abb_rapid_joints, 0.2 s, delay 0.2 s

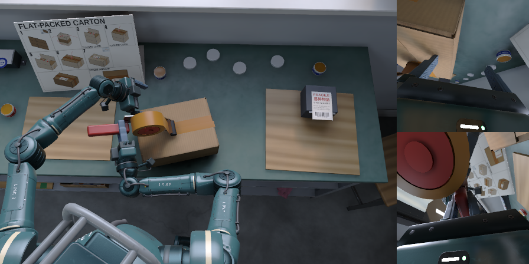R joints 48 13 -93 106 -43 -81 22, 475 65 224, 98 22 1, -7 36 -93, 22. L joints 75 15 -90 54 107 -53 -49, 604 0 129, 11 -56 -82, 98 21 -1, 110. Torso joints 488. Base. Camera 123 -193 1265, 30 0 -95, 1 -100 0
T_ROB_R: MoveAbsJ [47.9,13.3,-92.6,105.8,-43.3,-80.7,21.9], vmax, fine, tool0;
T_ROB_R: g_MoveTo 22.0;
T_ROB_L: MoveAbsJ [74.8,14.8,-89.8,53.6,106.8,-53.4,-49.0], vmax, fine, tool0;
T_ROB_L: g_MoveTo 109.9;
Set_torso [488.1];
Set_base [0.0,0.0,0.0];

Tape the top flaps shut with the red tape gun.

T_ROB_R: MoveAbsJ [46.6,2.3,-93.3,96.7,-43.2,-82.2,22.3], vmax, fine, tool0;
T_ROB_R: g_MoveTo 0.4;
T_ROB_L: MoveAbsJ [74.6,14.7,-90.2,53.8,106.0,-52.6,-48.8], vmax, fine, tool0;
T_ROB_L: g_MoveTo 110.0;
Set_torso [487.0];
